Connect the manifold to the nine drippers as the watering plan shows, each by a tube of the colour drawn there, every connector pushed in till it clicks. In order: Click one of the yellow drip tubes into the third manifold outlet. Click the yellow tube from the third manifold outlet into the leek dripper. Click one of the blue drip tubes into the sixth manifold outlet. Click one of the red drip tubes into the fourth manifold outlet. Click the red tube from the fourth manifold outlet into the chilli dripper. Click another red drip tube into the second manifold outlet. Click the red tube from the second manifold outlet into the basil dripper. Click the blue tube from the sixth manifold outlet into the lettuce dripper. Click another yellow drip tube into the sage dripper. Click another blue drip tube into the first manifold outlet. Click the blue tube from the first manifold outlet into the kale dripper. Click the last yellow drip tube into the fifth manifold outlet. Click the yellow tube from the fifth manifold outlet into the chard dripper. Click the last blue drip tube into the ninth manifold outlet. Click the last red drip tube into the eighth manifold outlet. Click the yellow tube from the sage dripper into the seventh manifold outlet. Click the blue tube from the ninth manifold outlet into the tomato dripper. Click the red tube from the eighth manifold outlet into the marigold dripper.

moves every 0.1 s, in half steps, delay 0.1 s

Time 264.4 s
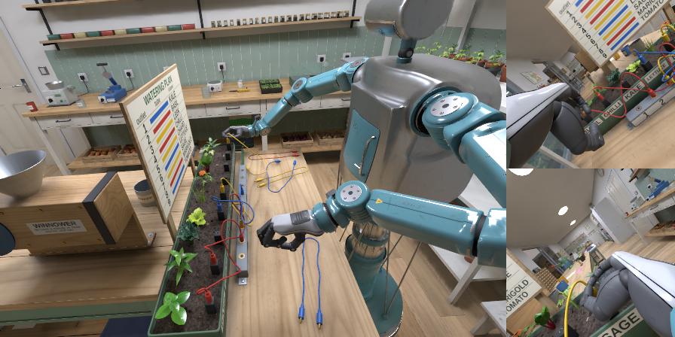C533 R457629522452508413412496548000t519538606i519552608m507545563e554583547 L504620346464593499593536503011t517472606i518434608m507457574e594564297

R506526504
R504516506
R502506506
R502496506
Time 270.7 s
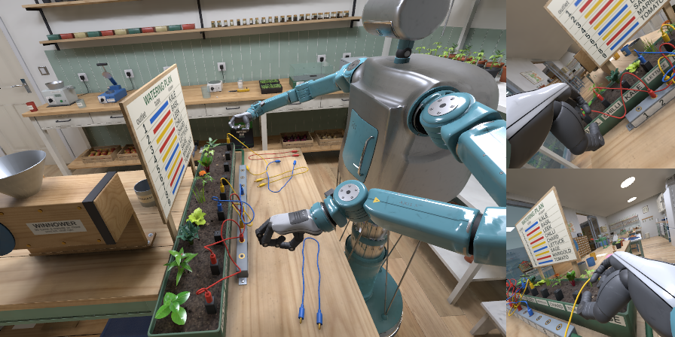C533 R475621525501544410405473486012t518528606i517566608m506543574e559584551 L503620346464593499593536503011t517472606i518434608m507457574e594564297

R551486472546478542500
R551490470547496540500
R549492470545510538500
R549494466543522534500
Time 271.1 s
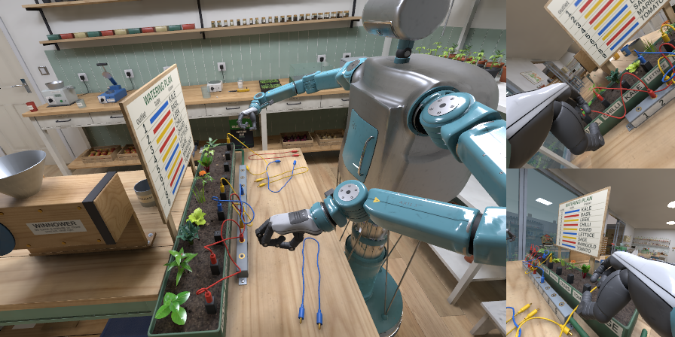C533 R485619520497573432419458459012t518528606i517566608m506543574e572575560 L503620346464593499593536503011t517472606i518434608m507457574e594564297

R547494462545532530500
R541500468539532521500
R527498477524526513500
R513496484514520511500
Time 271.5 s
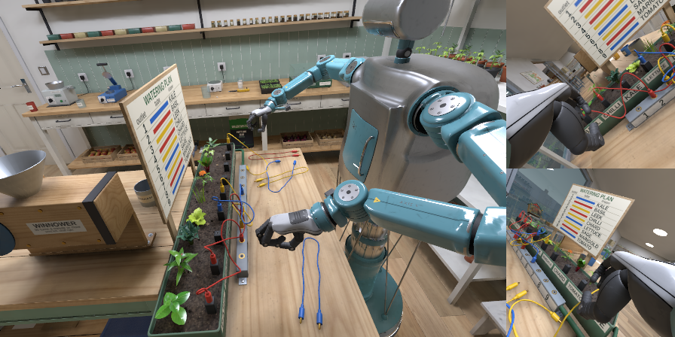C533 R494619515469587462420454460012t518528606i517566608m506543574e588561567 L504620346464593499593536503011t517472606i518434608m507457574e594564297

R511502486514516505500
R515504487514516503500 Le500500500
R515504487514518503500
R511508486514518503500
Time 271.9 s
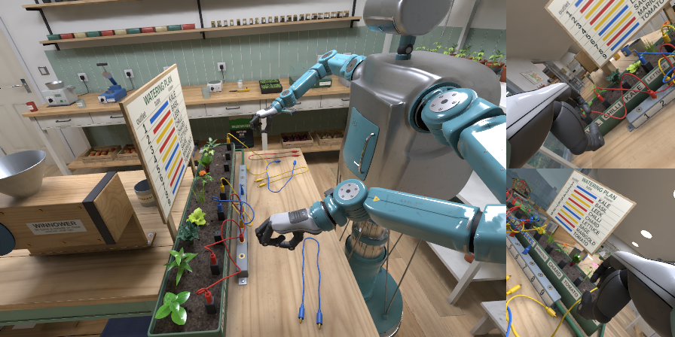C533 R498620512460589478417454467012t518528606i517566608m506543574e591558568 L504621346464593499593536503011t517472606i518434608m507457574e593564297

R504500494508512502500
hold
hold
hold
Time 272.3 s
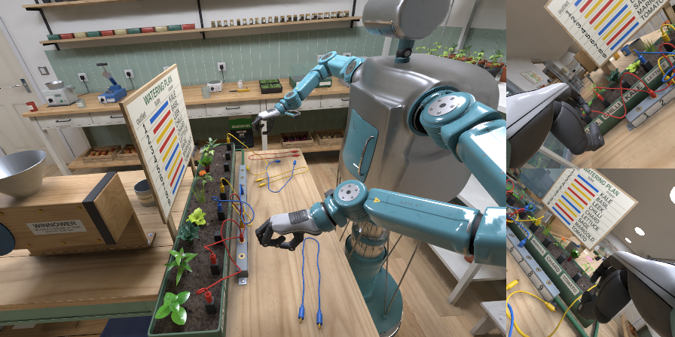C533 R499620511458589485416455471012t518528606i517566608m506543574e591558568 L504620346464593499593536503011t517472606i518434608m507457574e594564297

B500501500
B500509500
R500500498 B500524499
B500539498
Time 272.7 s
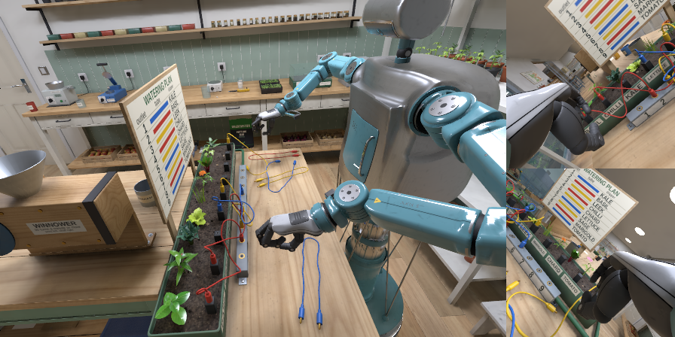C533 R499621509458589484416455471012t518528606i517566608m506543574e591558566 L504620344464593498593536503011t517472606i518434608m507457574e594564296

R500498490502500500500 B500549498
R500498496 B499552498
B499547498
B500536498
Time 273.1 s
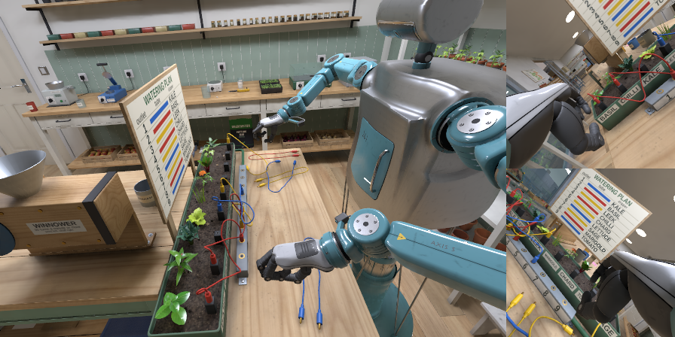C533 R500620485458589485415455471012t518528606i517566608m506543574e593559541 L504620320464593499593536502011t517472606i518434608m507457574e594564271

B500520499
hold
hold
hold
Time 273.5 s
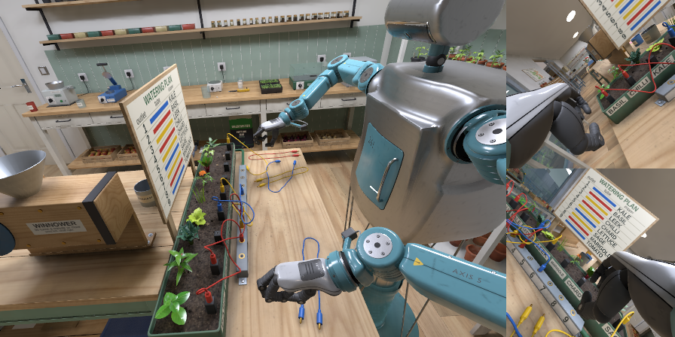C533 R500620480457589486415455472012t518528606i517566608m506543574e593559536 L504620315464593499593536502011t517472606i518434608m507457574e594564266

hold
hold
hold
hold
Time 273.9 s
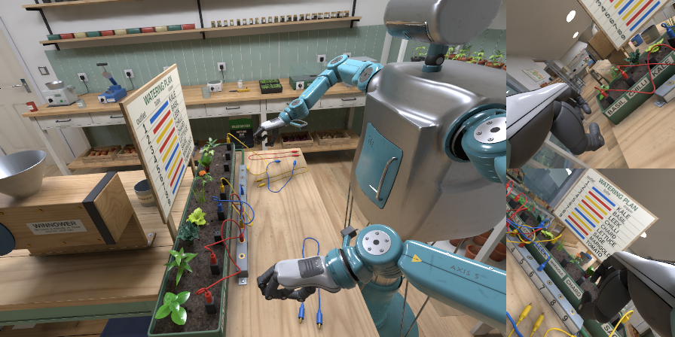C533 R500620481457589485415455471012t518528606i517566608m506543574e593559537 L504620316464593499593536502011t517472606i518434608m507457574e594564266

hold
hold
L502512506
L508528514498500498500
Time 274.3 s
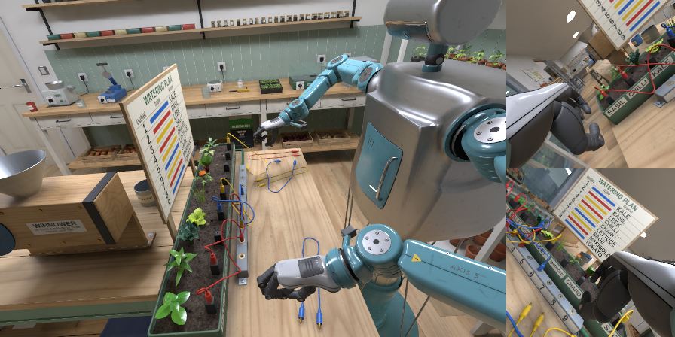C533 R500620481457589485415455472012t518528606i517566608m506543574e593559536 L504620316464593499593536502011t517472606i518434608m507457574e594564266

L523550527486496488500
L541568539473490477500
L547582547463488469500
L547590547457486465500t500498500i500502500
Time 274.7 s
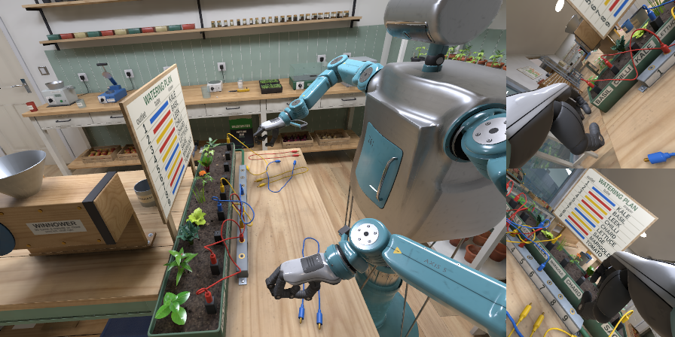C533 R501620481457589485415455472012t518528606i517566608m506543574e593559536 L510632322475596485597526503011t517472606i518434608m507457574e587572269

L539592539457486465500t500495498i500505498e416592570
L529588527463488469500t500498500i500502500e432576570
L518572515473492477500t501495498i501505498m500500499e456552555
L510554506484496488500t500501501i500499501m500500501
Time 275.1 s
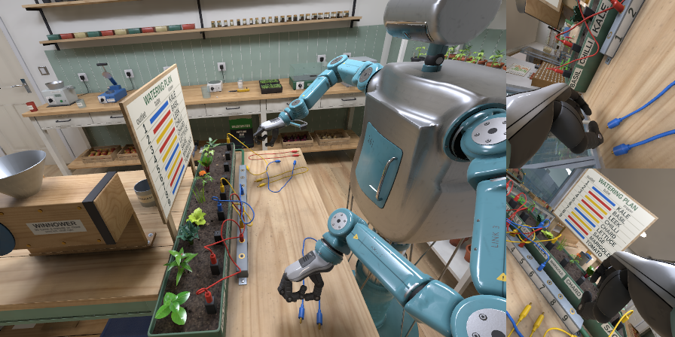C533 R500620481458589485415455472012t518528606i517566608m506543574e593558536 L519651328500590457600504507006t518469606i518438607m507457574e571591282

L504528502494498494500
L500510500
L498500500
hold
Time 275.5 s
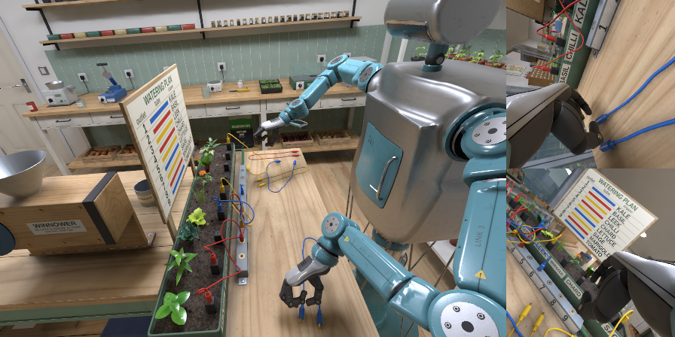C533 R500620481457589485415455472012t518528606i517566608m506543574e593558536 L520656328504588453600500508007t517470606i518437608m507457575e568595287

hold
L500506498
L500514494
L502524494500500502500
L502530496
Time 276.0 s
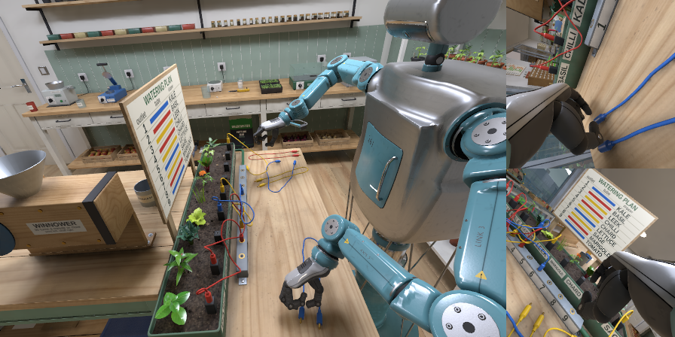C533 R500620481457589485415455472012t518528606i517566608m506543574e593558536 L520658328504588453600500509008t517470606i518437608m507457575e569595287

L500528500
L500520500
L500510502
Lt500497500i500503500
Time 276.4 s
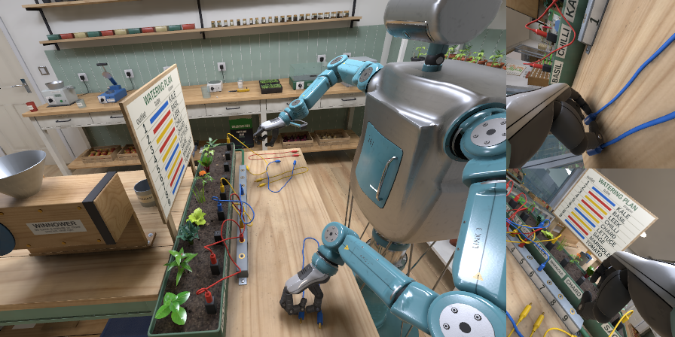C533 R500620481457589485415455472012t518528606i517566608m506543574e593558536 L520663328503588453600501508007t517470606i518437608m507457575e570597287

L500502500t500495500i500505500
L500502498
Lt500499500
Lt501495497i501506497m500500498
